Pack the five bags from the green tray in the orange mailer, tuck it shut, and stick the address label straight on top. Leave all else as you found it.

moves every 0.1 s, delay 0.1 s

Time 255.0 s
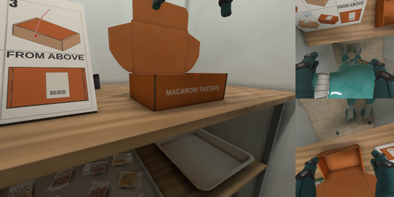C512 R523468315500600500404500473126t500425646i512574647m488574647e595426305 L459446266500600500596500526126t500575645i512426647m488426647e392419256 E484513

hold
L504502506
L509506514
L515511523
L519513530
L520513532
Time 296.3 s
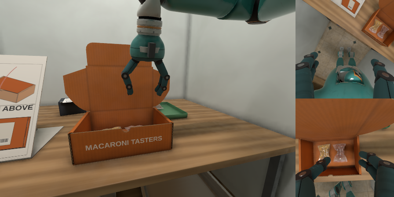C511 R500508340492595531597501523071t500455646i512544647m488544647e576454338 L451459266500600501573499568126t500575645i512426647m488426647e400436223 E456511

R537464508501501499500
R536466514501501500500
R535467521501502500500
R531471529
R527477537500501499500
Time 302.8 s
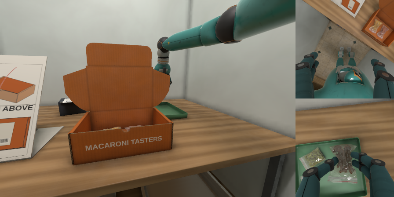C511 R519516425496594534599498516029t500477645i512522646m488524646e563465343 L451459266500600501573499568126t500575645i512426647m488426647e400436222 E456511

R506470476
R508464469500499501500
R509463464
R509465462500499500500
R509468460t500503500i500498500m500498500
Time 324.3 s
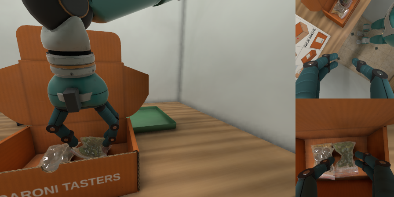C511 R469528309492595529597501523050t500466646i512533647m488533646e524438335 L409474247513598512569500427034t500526646i512475647m488475647e386445172 E456511

R502447495t500493500i500506500m500507500e518470491
R502446494501501499500t500488500i500512500m500512500e516469489
R501446494e515471488
R501445495
R501445498501500499500
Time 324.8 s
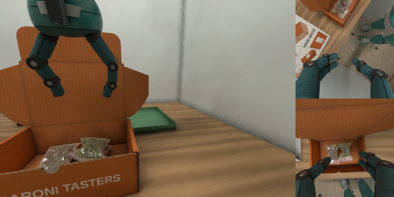C511 R470502306492595530597501523070t500456646i512543647m488543647e531426330 L409474247513598512569500427034t500526646i512475647m488475647e386445172 E456511

R501446502
R500446507
R499447514499501499500e514487492
R497451522e512490494
R496458532498500499500e508498499
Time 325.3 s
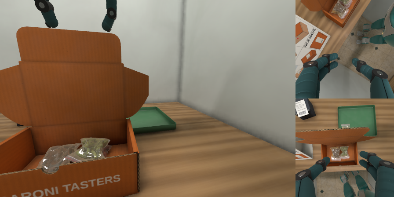C511 R470472310494595530597499523073t500454646i512545647m488544646e540417325 L409474247513598512569500427034t500526646i512475647m488475647e386445172 E456511

R495469541496499499500e506504503
R494485549495499499500e503509507
R493502553495500499500e500513510
R492518551495500499500
R493530546496500500500
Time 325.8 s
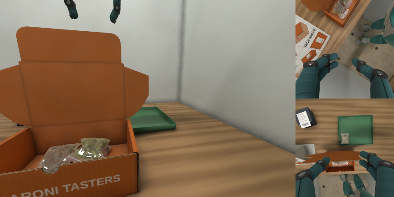C511 R467463334495598521597500524073t500454646i512545647m488544646e543419328 L409474247513598512569500427034t500526646i512475647m488475647e386445172 E456511

R494538539496500500500
R494543533496500500500
R495547526497500500500
R496551520498500500500e496519509
R496553515498500499500
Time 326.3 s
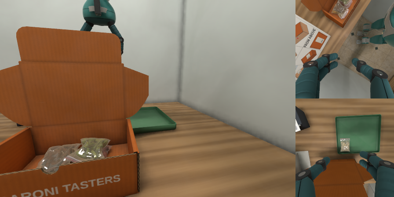C511 R464489354496599513597501523073t500454646i512545647m488544646e540433336 L409474247513598512569500427034t500526646i512475647m488475647e386445172 E456511

R496553510498500500500
R497553505498501500500
R499550501
R499540499
R499527499499500500500e496508502
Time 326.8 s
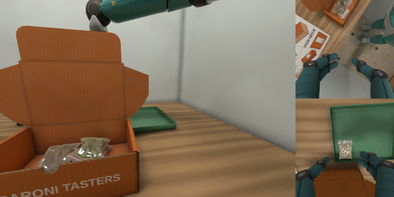C511 R462514356497599510597501522073t500454646i512545647m488544646e537443339 L409474247513598512569500427034t500526646i512475647m488475647e386445172 E456511

R500513499
R500503500
hold
hold
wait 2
R500499500
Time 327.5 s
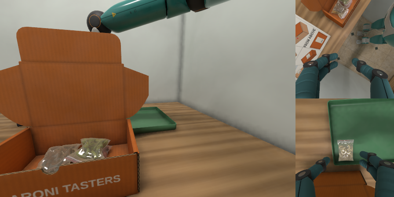C511 R462519356497600509597501522073t500454646i512545647m488544646e536445340 L409475247513598512569500427034t500526646i512475647m488475647e386445172 E456511

hold
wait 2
R502513498498500500500
R504527497496500499500
R505536496494500498500
R504537496493500499500
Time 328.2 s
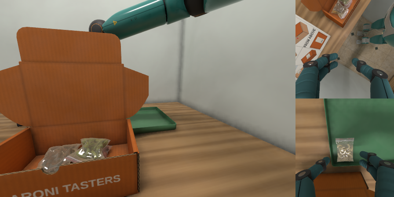C511 R463529355498600504597501522073t500454646i512545647m488544646e535450341 L409475247513598512569500427034t500526646i512475647m488475647e386445172 E456511

R503533497495500499500
R501526498
R501522499
R501520499
R500512500
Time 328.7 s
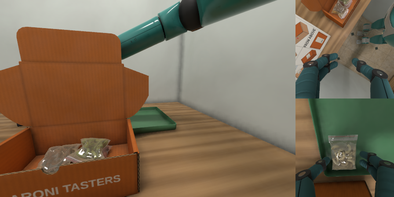C511 R464543354499600499598501522073t500454646i512545647m488544646e533458342 L409474247513598512569500427034t500526646i512475647m488475647e386445172 E456511

R500504500
R500500500
Rt500504500i500496500m500496500
Rt500512500i500488500m500488500
Rm500488500
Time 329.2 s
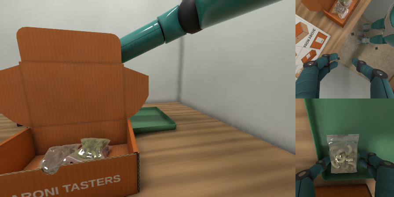C511 R464544354499600499598501522066t500458646i512541647m488541646e533459342 L409474247513598512569500427034t500526646i512475647m488475647e386445172 E456511

Rt500512500i500488500m500488500
Rt500512500i500488500m500488500
Rt500503500i500498500m500498500
Rt500507498i500495499m500495499
Rt500507498i500494499m500495499
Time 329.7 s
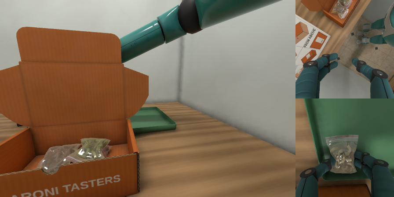C511 R464544354499600499598501522044t500469646i512530647m488530647e533459342 L409475247513598512569500427034t500526646i512475647m488475647e386445172 E456511

R500498500
R500488500
R500476500t500504499i500496499m500496499e503484498
R501467501t500504499i500496499m500496499e506482498
R502464502e508484498
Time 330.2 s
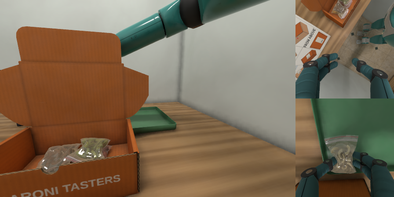C511 R464537354499600500597501522034t500475645i512525646m488526646e533455342 L409474247513598512569500427034t500526646i512475647m488475647e386445172 E456511

R505463504m500497500e512485498
R508463505t500504500m500497500e512485498
R509470505e511486498
R507479504i500497500
R504489503t500504500i500496500m500497500
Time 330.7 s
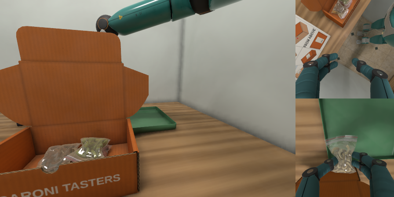C511 R468519356499600500597501522030t500477645i512524646m488523646e539447341 L409474247513598512569500427034t500526646i512475647m488475647e386445172 E456511

R501496501t500504499
Ri500496499m500496499
Rt500504499i500496499m500496499
hold
hold
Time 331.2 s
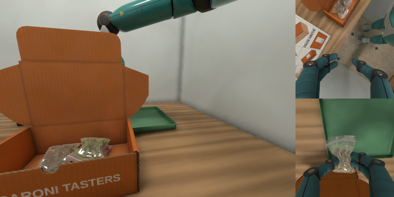C511 R468517357499600499597501522024t500479645i512521646m488521646e540445340 L409474247513598512569500427034t500526646i512475647m488475647e386445172 E456511

Rm500497500
R500501500t500503499i500497500
Rm500497500
hold
Rt500503499m500497499
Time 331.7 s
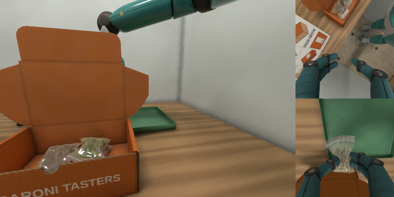C511 R468517357499600499597501522022t500481644i512519646m488520646e540445340 L409474247513598512569500427034t500526646i512475647m488475647e386445172 E456511

Ri500498499
R504493502501501500500
R512480506502501499500t500503500
R520467509504502499500i500498500m500498500
R526459509505503499500
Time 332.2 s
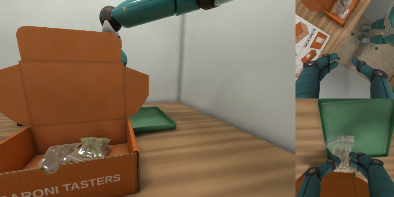C511 R473509359500600503598499521020t500482645i512518646m488518646e545442340 L409474247513598512569500427034t500526646i512475647m488475647e386445172 E456511

R530456505506503498500t500503499m500497500
R531455499506502498500t500503499i500497499
R531456491505502497500t500504499e527483490
R531458483504503497500m500497499e527484489
R529464474504502497500
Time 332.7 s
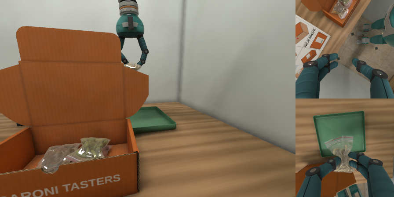C511 R489487358503599512599495516017t500483644i512517646m488517646e558435336 L409474247513598512569500427034t500526646i512475647m488475647e386445172 E456511

R526471465504501497500
R522477457503501497500t500502500i500498500m500498500
R517485451502500497500t500501500
R510494447i500499500m500499500
R504502446500499499500i500499500e497490495
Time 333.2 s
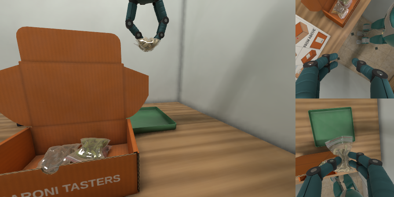C511 R501475336508598519598489514016t500484645i512516646m488517646e569431331 L409474247513598512569500427034t500526646i512475647m488475647e386445172 E456511

R496510447500499499500t500501500e488486496
R488518449500498500500t500499500
R481525454499498501500i500500501
R475529462499498502500m500500501
R468533470499497503500e456493501
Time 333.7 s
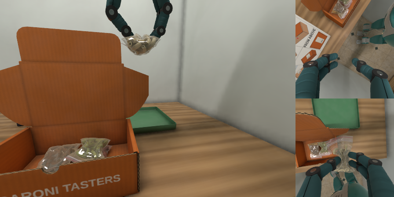C511 R495485307507598521598490517018t500482645i512517647m488517646e556424330 L409474247513598512569500427034t500526646i512475647m488475647e386445172 E456511

R464535478499497503500e454497500
R462536486499498504500t500501500
R460537493500498505500m500499499
R459535501500498505500
R459535506500498505500
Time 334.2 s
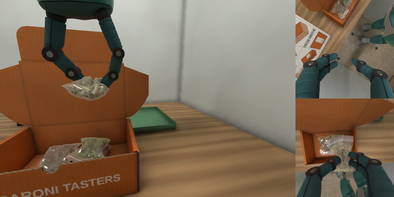C511 R476503300500598521598495521018t500482645i512517647m488517647e536425331 L409474247513598512569500427034t500526646i512475647m488475647e386445172 E456511

R465535508501498505500e470518501
R475536507e477517502
R485536506500499502500e483518503
R493538504
R497535502
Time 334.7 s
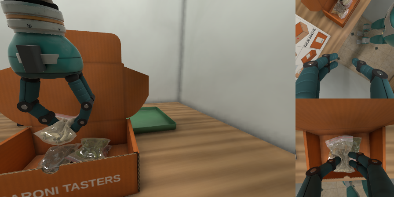C511 R461523304495598521597500523018t500482645i512517647m488517646e520435332 L409474247513598512569500427034t500526646i512475647m488475647e386445172 E456511

R498531501500500501500
R499522501
R499510501
hold
R500500500
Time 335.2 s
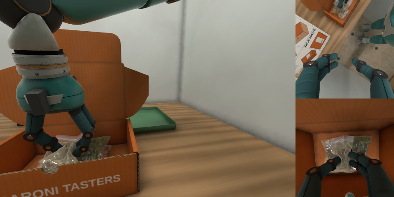C511 R460534304494598521597501523018t500482645i512517647m488517646e515444333 L409474247513598512569500427034t500526646i512475647m488475647e386445172 E456511

hold
hold
hold
hold
hold
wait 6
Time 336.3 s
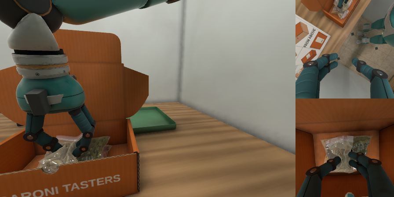C511 R460534304494598521597501523018t500482645i512517647m488517646e515443333 L409474247513598512569500427034t500526646i512475647m488475647e386445172 E456511

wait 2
Rt500499500i500501500m500501500
Rt500494501i500506500m500506501
Rt500487500i500513500m500513500
Rt500485500i500515500m500514500
hold
Ri500508500
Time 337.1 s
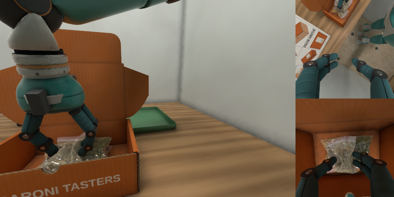C511 R460534304494598521597501523042t500470646i512528647m488529647e515443333 L409474247513598512569500427034t500526646i512475647m488475647e386445172 E456511

hold
Ri500504499
R501495499
R501483498
R502471496t500505500i500496500m500495500e508480495
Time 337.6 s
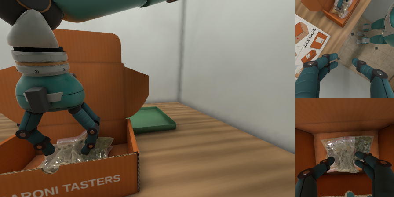C511 R460531304494598521597501523051t500466645i512535646m488532647e516442333 L409474247513598512569500427034t500526646i512475647m488475647e386445172 E456511

R504463494i500496501
R507460492t500505500m500495500
R511461490t500504500i500495500m500496500
R513466490i500495500
R511475492t500503499i500497499
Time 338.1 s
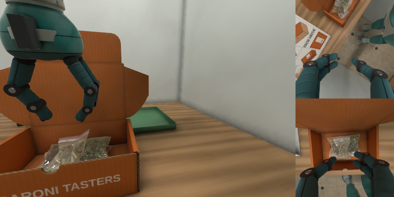C511 R465511299494598521597501523039t500472646i512529647m488527647e524430330 L409474247513598512569500427034t500526646i512475647m488475647e386445172 E456511

R507484494t500501500i500498500
R503493497i500498500
hold
hold
hold
hold
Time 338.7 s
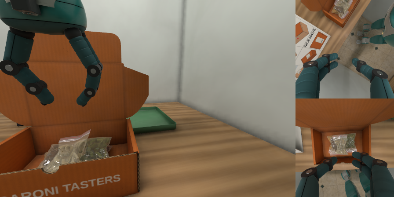C511 R467507298494598521597501523036t500473645i512526647m488526647e526428330 L409474247513598512569500427034t500526646i512475647m488475647e386445172 E456511

R500500500
hold
hold
hold
B498504494
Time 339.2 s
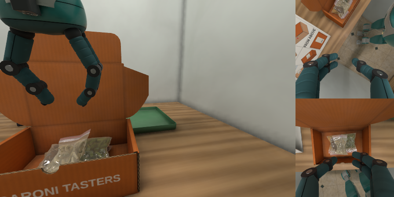C511 R467507298494598521597501523036t500473645i512526647m488526647e526428330 L409474247513598512569500427034t500526646i512475647m488475647e386445172 E456511

B494509484
B490516472
R500499498501500500500 B487522462
B484527453
B482530446
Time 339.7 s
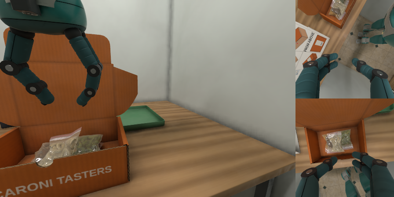C511 R467507298494598521597501523036t500473645i512526647m488526647e524428332 L409474247513598512569500427034t500526646i512475647m488475647e387445171 E456511

B480533441
B479535438
B479536437
B480535439
B482532443
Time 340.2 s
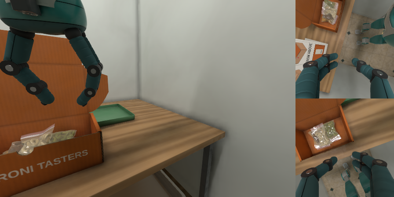C511 R467507298494597522597501523036t500473645i512526647m488526647e526428330 L409474247513598512569500427034t500526646i512475647m488475647e386445172 E456511

B483529448
B485525455
B488520464
B492514475
B495507487
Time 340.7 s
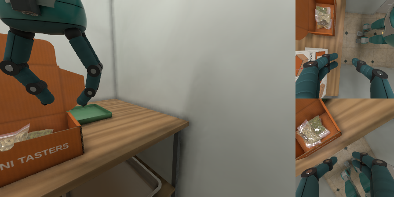C511 R467507298494597522597501523036t500473645i512526647m488526647e525428331 L409474247513598512569500427034t500526646i512475647m488475647e386445172 E456511

hold
hold
hold
hold
hold
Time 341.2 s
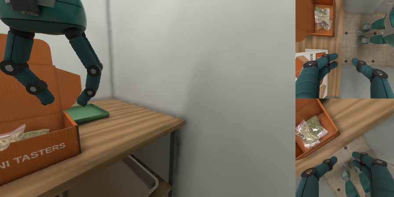C511 R467507298494598521597501523036t500473645i512526647m488526647e526428330 L409474247513598512569500427034t500526646i512475647m488475647e386445172 E456511

hold
hold
E506500
E528499
E560499
E593498
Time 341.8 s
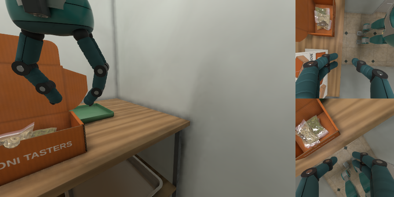C511 R472507300496598522599501517036t500473645i512526647m488526647e532428328 L411474252514598511564500423034t500526646i512475647m488475647e383445179 E460511

E615497
E622496
E611497
E585498
hold
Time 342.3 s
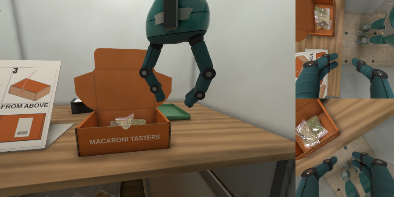C510 R516507303508598521591501459036t500473645i512526647m488526647e583428293 L439475298518598502511500401034t500526646i512475647m488475647e375446253 E494510

hold
hold
hold
hold
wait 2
R500500500499491498500t500501500i500499500m500499500 L504503515
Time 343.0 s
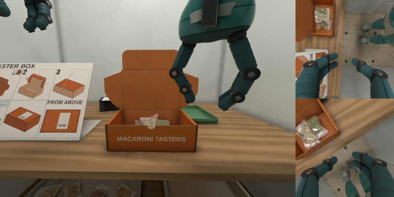C510 R525507301511598519586501449036t500473645i512526647m488526647e590428283 L448475305518598499498500400034t500526646i512475647m488475647e379446268 E501510

R500500500498480496500 L508507532
R500501501496471494500 L511510544500501500500
R500500501495464493500 L513510550
R500500500495461493500e502503501 L513510552501501500500e528505530
R500500499496461493500 L513510552e531502526
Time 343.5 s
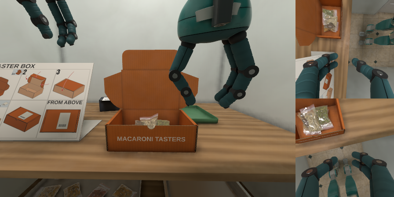C510 R525507301511598519599491488034t500474645i512525646m488525647e590430284 L453478323518598499498499400034t500526646i512475647m488475647e388449279 E501510

R500499499496460492500 L513510552
R500500500495461492500 L513511552501501500500
R500501501495465493500 L513511552
R502499502496469495500 L513509550
R509492512498478498500 L511508541502500500500
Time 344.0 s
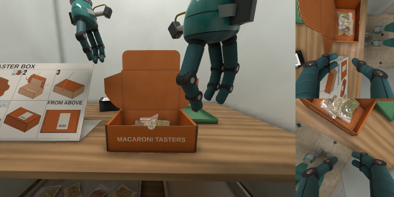C510 R525507301511598519580480557034t500474645i512525646m488525647e591432285 L460485351518598499496499400034t500526646i512475647m488475647e409451294 E501510

R517484523498485501500e523500487 L508506530
R524478532497486503500 L504502517
R528475537497485504500
R529474539497484504500
R528474540497484503500
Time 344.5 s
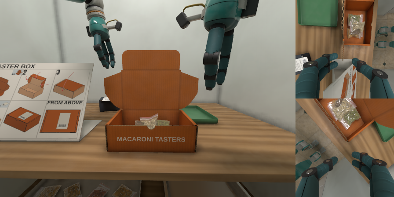C510 R535498314503599517556485581034t500474645i512525646m488525647e603434278 L464487365518598500496501400034t500526646i512475647m488475647e424451299 E501510

R527476542497483503500 L500500500
R523479544497482504500e499504503 L500500500500501500500
R516484548497482504500e488505512
R508489550497482504500e477506520 L500500500500500500500
R500496550497483504500
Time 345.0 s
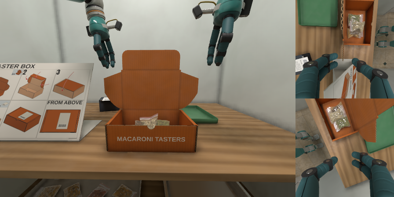C510 R548485341489599509525494597034t500474645i512525646m488525647e601438282 L463487365517598500495501400034t500526646i512475647m488475647e424451299 E501510

R494501548498485503500
R491504541499487503500
R491505533499490502500
R494504520500494501500
hold
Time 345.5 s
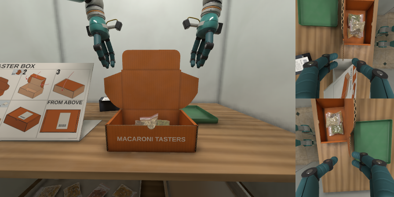C510 R544486362482598501501500600034t500474645i512525646m488525647e581445294 L463487365517598500495501400034t500526646i512475647m488475647e424451299 E501510

R500500501
hold
Rt500502500i500499500m500498500 Lt500498500i500502500m500502500
R499507501t500505500i500495500m500495500 L501508501t500495500i500505500m500505500
R497516501 L503517501t500495500
